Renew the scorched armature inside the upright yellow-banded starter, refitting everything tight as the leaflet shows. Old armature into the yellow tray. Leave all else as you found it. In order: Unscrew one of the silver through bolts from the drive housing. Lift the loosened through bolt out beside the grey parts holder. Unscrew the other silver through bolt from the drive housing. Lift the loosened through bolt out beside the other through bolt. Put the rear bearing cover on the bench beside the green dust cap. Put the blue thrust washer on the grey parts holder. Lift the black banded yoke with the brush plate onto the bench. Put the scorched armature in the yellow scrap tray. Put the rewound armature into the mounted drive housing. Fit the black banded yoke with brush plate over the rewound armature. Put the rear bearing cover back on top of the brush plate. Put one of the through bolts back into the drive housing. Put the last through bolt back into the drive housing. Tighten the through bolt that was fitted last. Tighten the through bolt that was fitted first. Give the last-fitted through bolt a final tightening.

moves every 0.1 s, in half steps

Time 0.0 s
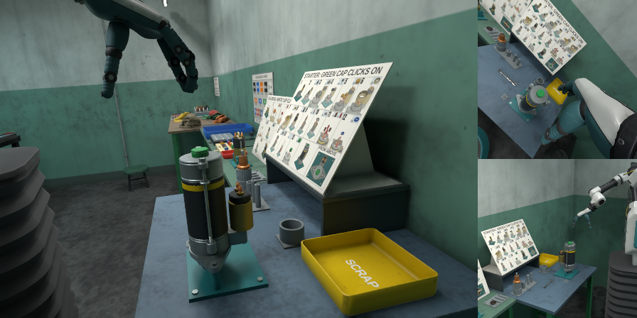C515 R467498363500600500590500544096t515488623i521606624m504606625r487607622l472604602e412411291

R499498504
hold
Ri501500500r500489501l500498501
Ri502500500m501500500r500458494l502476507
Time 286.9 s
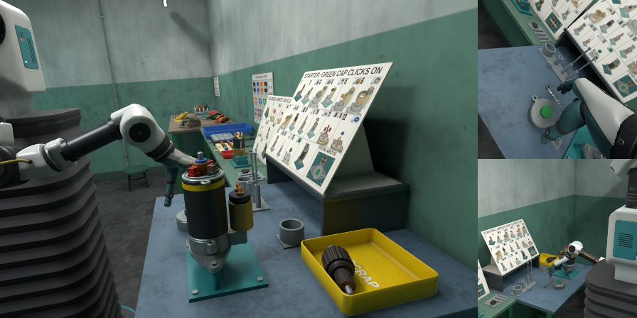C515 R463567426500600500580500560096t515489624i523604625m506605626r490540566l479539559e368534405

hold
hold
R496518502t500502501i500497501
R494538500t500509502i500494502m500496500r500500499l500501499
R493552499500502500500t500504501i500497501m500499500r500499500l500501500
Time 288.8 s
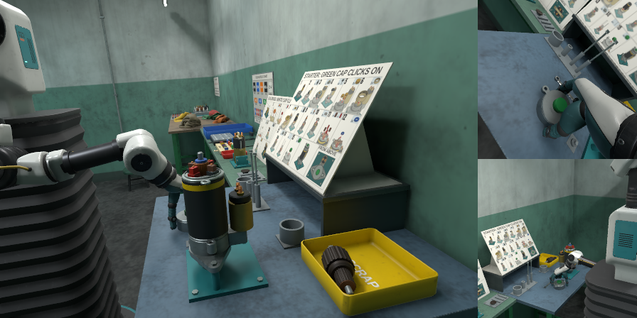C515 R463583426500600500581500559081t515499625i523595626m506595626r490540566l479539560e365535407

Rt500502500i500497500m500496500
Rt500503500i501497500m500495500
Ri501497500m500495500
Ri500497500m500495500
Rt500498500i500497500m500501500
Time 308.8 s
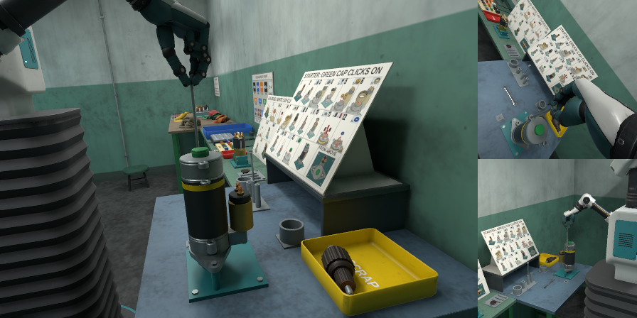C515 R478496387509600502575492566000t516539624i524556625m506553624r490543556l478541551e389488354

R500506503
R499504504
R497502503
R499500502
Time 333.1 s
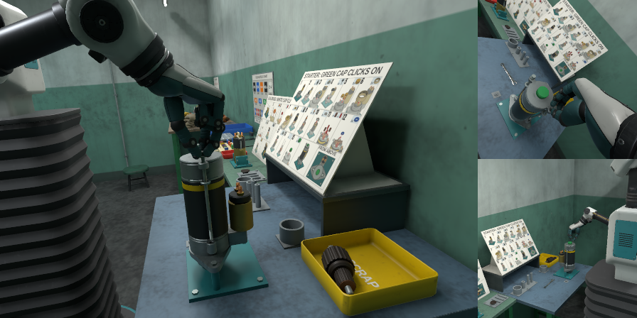C515 R483524364507600504575492566000t514540624i524555625m506554624r490543556l478542551e385490353

R497496503497500500500
hold
hold
R499496502
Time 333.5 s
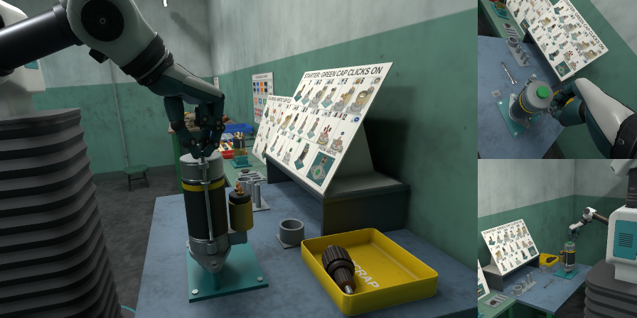C515 R483524365507600503575493566000t514540624i524555625m506554624r490543556l478542551e385491353

hold
hold
hold
hold
R497498503
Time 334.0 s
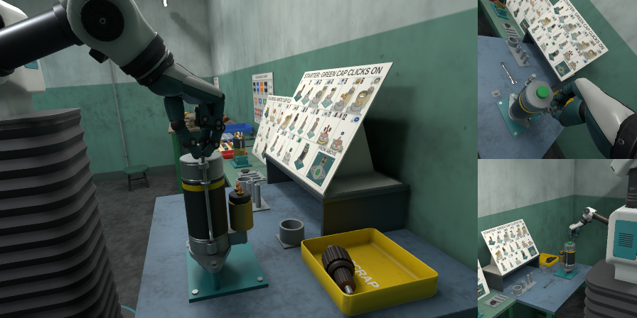C515 R483524364507600503575493566000t514540624i524555625m506554624r490543556l478542551e385491353

R497500503
R499502502
R499502502t501508498i498493498
hold
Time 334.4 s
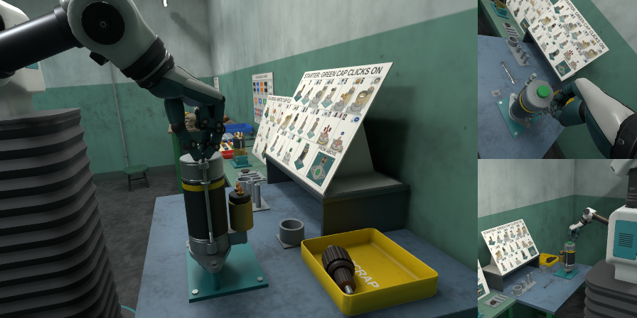C515 R483525364507600503575493566000t514540624i523555625m506554624r490543556l478542551e385491354

R497500503
R497502503
R499496502t501508497m501498499
Rt501506498i499494498m501499500
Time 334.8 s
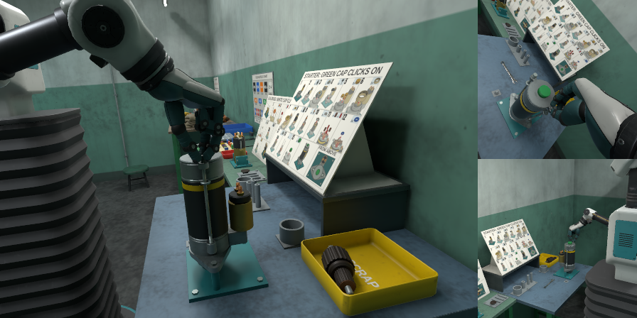C515 R483525365507600503575493566000t515539624i523556625m506553624r490543556l478542551e385491354

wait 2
Rt500506498
hold
Rt500507498m500498499
R500494503498506506500t500508497i498493497m500497499
R502494507495514512500t500510497i498492497
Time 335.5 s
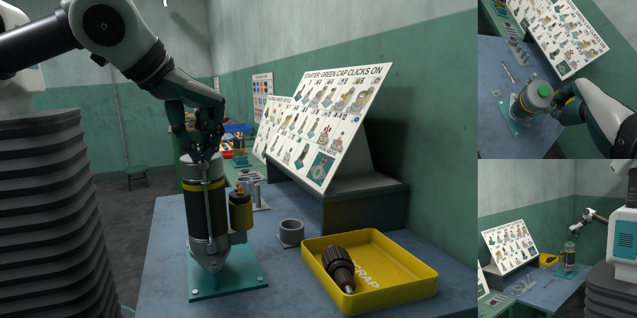C515 R483525365505600502576494565001t515539624i524556625m507554625r490543556l478542551e386492354

R502496507495512512500
R500496506498506506500t502511496i499495498m499496498
Rt502512496
hold
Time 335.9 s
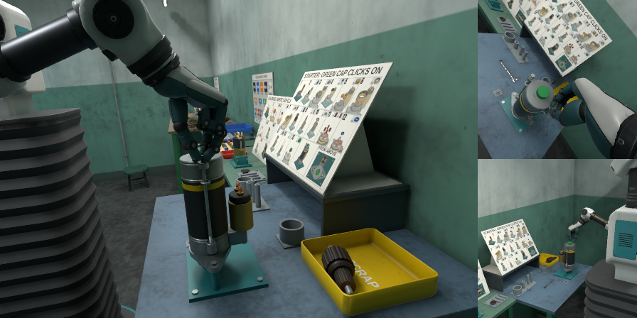C515 R483525365500600500579500561000t514539624i523555625m506553625r490543556l478542551e388494357

hold
hold
R499494504500502500500
R499496504500522500500
R499496504500548500500
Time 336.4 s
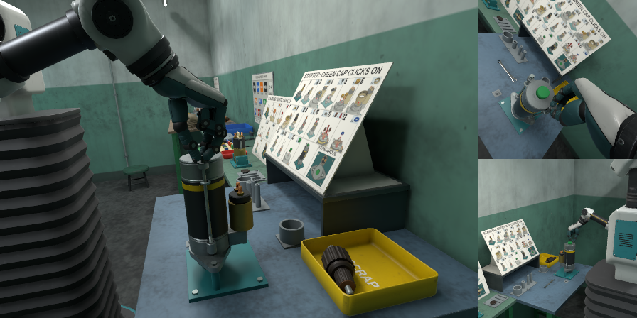C515 R483525365500600500583500556000t514538624i523555625m506553624r490543556l478542551e387494356

R499496504500568500500
R499496504500580500500
R500496506498586499500
R502496504498596499500
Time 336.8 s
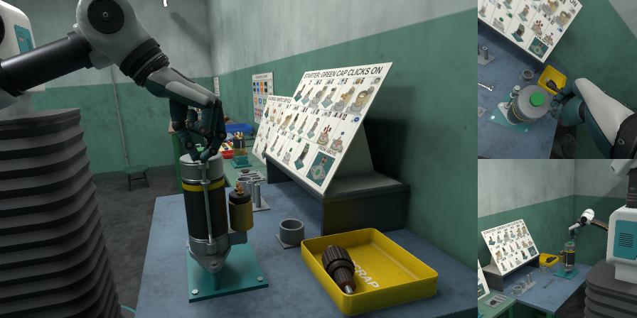C515 R483525365500600500600500505000t514539624i523555625m506553625r490543556l478542551e382499357

R502496504500602500500
R502496504500604500500
R503496503498604499500
R502496501497604500500
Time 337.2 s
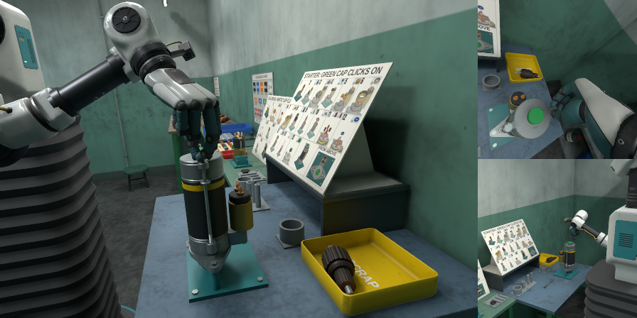C515 R483525365501600501577500436000t514538624i523555625m506553625r490543556l478542551e392513379

R502496501499602502500
R502496501499602502500
R502496501499596502500
R502496501499584502500
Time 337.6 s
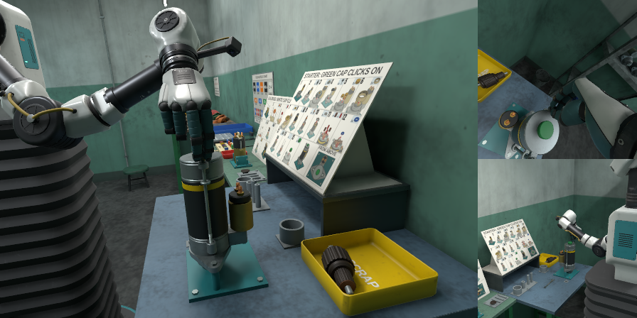C515 R483525366500600501515501401000t514538624i523554625m506553625r490543556l478542551e407511398

R499494502497562500500
R499490502498530499500
hold
R498490499500502500500
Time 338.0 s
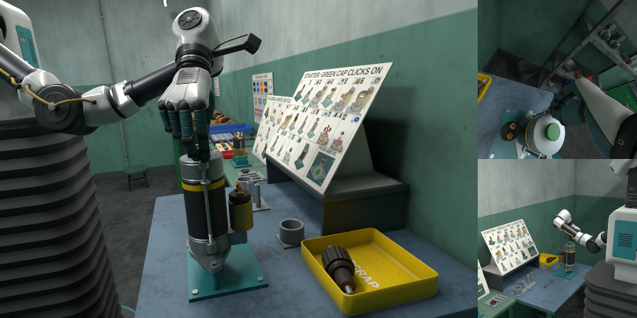C515 R484525366500600500487500401000t514539624i523555625m506554625r490543556l478542551e412507402

hold
hold
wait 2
R498492499498498499500t501506498i499497499m500498499
R498494499498492499500t500501500i500499500m500499500
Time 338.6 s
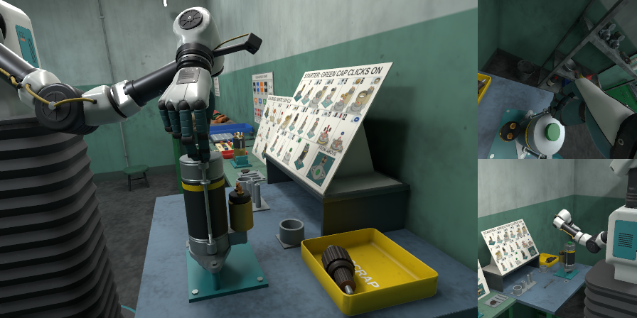C515 R484525366500600500487500401000t514539624i523555625m506554625r490543556l478542551e412506402

R497496500500470500500t500498500i500502500m500502500
R497496500500446500500t500496500i500504500m500504500
R497496500500422500500t501494500i500507500m500508500r500499502l500499501
R497496500500406500500t501494500m500508500r500498503l501498503
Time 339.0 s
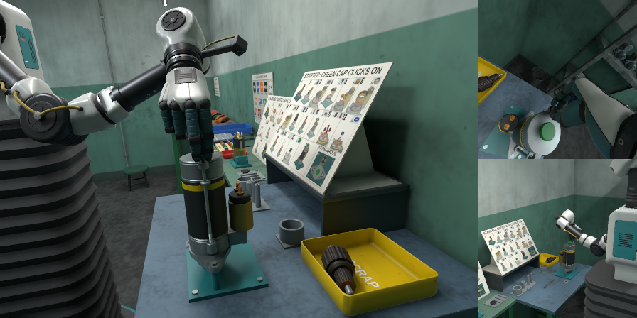C515 R484525365500600500522500403009t514534624i523559625m506558625r490543556l478542551e406512397

R496496502500400500500t501497500i500503500m501506500r500498506l501498506
R496496502500400500500m501501500r500499504l500500504
R496498502500398500500l500499502
R496498502501398498500m500499500r500500502l500500502
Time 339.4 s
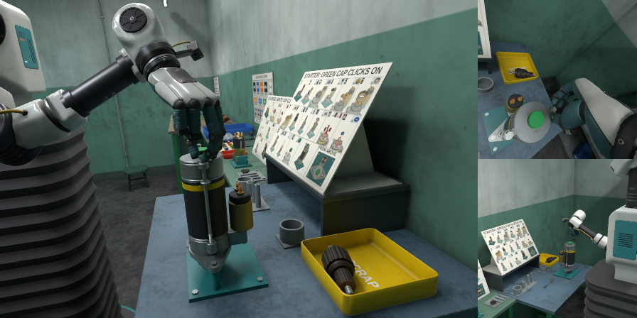C515 R483525365500600499582500442016t515531624i523562625m507563625r490541562l478540556e391513377

R496496502503398500500
R497496503503400500500r500500502
R499496502501406498500r500500502l500500501
R499496502501410498500r500500502
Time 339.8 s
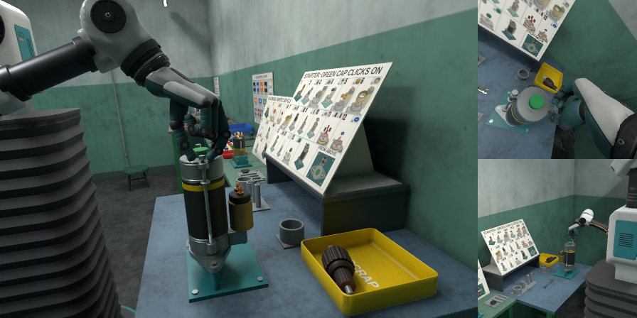C515 R483525365500600499599500511016t515531624i523562625m506563625r490541564l478540558e382499357

R500496500502412501500
R500496500502412501500r500499501l501499501
R500496500503412500500r500499501
R500496500501412498500
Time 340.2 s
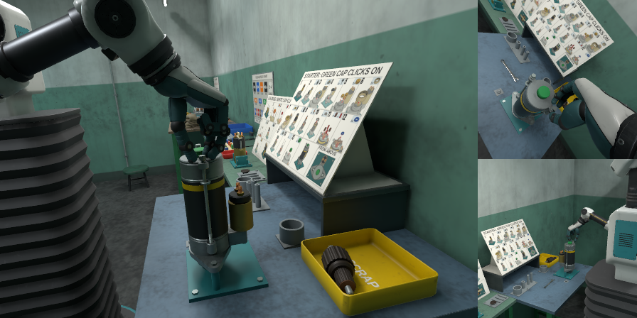C515 R483525365500600500573500568016t515531624i523562625m506563625r490540566l479539559e391494359

R500496500500412500500
R500496503500418500500
R498496506500428500500
R496498505499446502500
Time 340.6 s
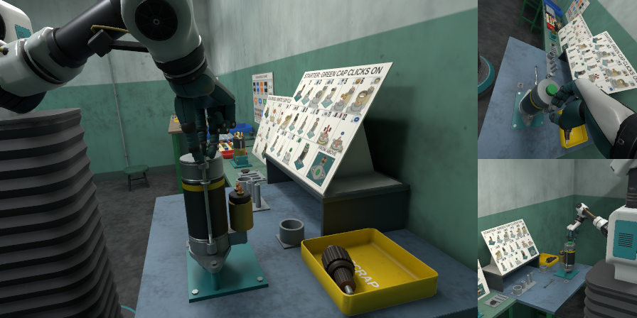C515 R484525365501600501528499596016t515531624i523562625m506563625r490540566l479539560e410488372

R495500503497468500500
R493498502497486500500
hold
hold
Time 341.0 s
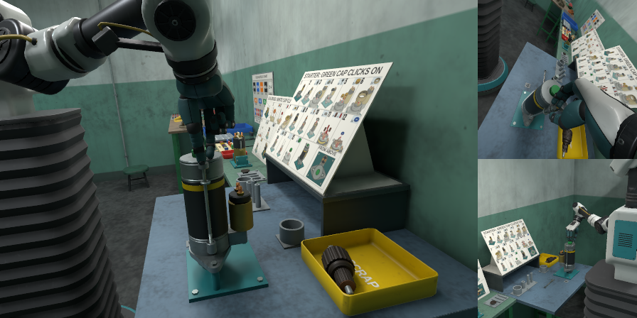C515 R484525365500600500508500600016t515531624i523562625m506563625r490540566l479539560e415483377

hold
hold
hold
R493496505
hold
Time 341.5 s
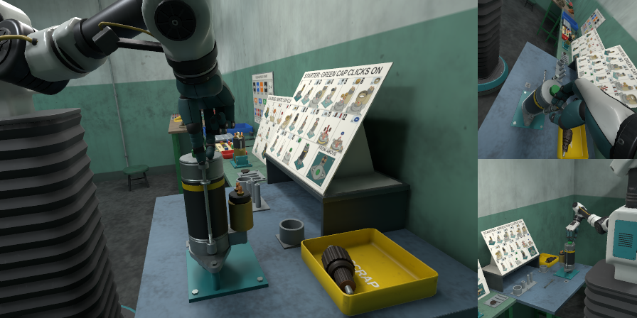C515 R484526365500600500508500600016t515531624i523562625m506563625r490540566l479539560e415483377

hold
hold
Rt500505500i500496500m500495500
hold
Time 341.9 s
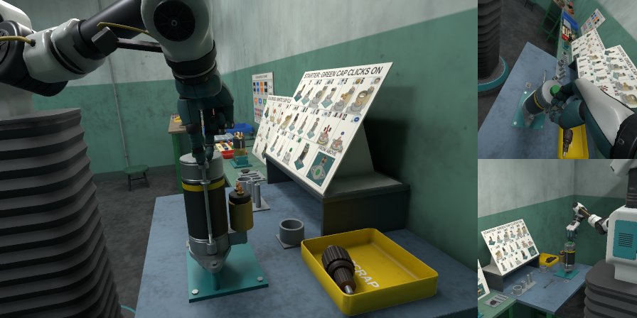C515 R484526365500600500508500600011t515534625i524560625m506560625r490540566l479539560e415483376

Rt500505500i500496500m500495500
Rt500505500i500496500m500495500
Rt500503500i500496500m500495500
Rt500500499i500499500m500495500
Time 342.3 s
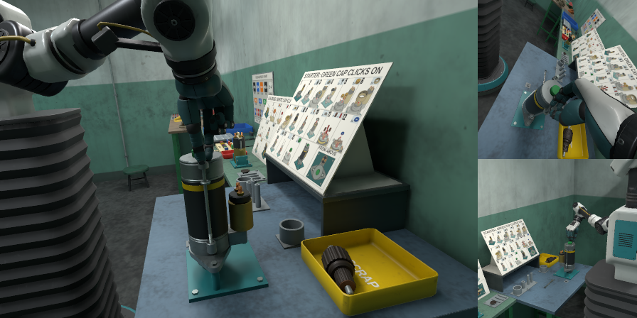C515 R484525365500600500508500600004t515536625i524557626m506554626r490540566l479539560e415483376

R495496503t500504498i500499499m500499499
Rt501509497i499497499m500498498r500500498l500501499
Rt501511497r500500497l501500497
Rr500500497l501500497
R495496503500506500500t501509498i499496499r500500497l501500497
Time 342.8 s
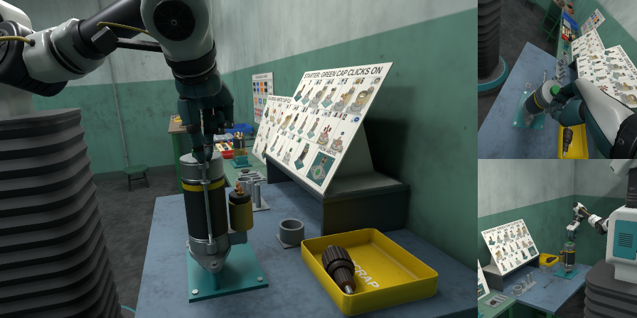C515 R484526365500600500508500600002t515538624i524557626m507554625r490540563l479539557e415484376

R495496503500526500500i499496498m499497499r500500497
R495496503500550500500r500500497l500500498
R493498502500570500500t501510497i499496498r500500497l500500498
R493498502500582500500t502511496i499495498l500500498
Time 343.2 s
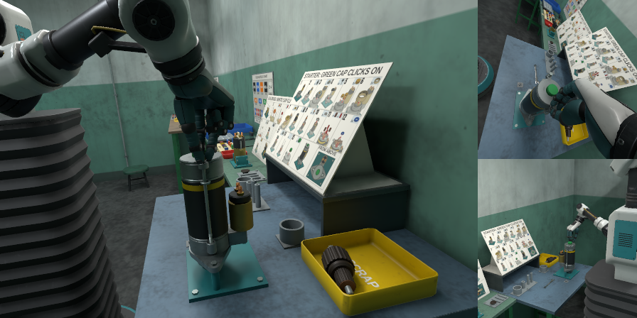C515 R483525365500600499532501595001t514538625i523556625m506553625r490540560l479539555e403491367

R495498503501586498500t502511496i499494498m500497499r500501497l500501498
R496498505501586498500l500501498
R498498506501584498500
R498498506501584498500r499501499l500501499
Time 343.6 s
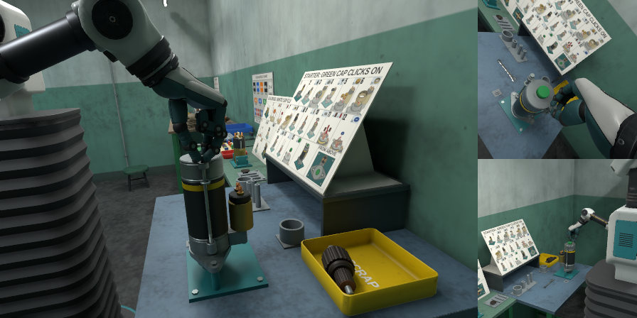C515 R483526365500600500585500552000t514539624i524556625m505553624r491541557l479540552e386494356

R498498506500584500500
R498498506500590500500
R500498506500600500500r500502499l500501499
R500498506500604500500
